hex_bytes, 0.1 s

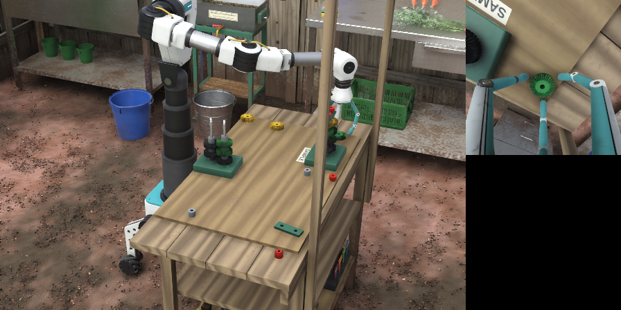R 411 1258 2313, 0 100 0, 36 0 93, 74, tips 0 -43 200, 37 22 200, -38 22 200. Base. Camera 1290, 0 51 86, 100 0 0

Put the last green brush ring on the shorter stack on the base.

80080080080080080093C800800800800800800800800800800800800
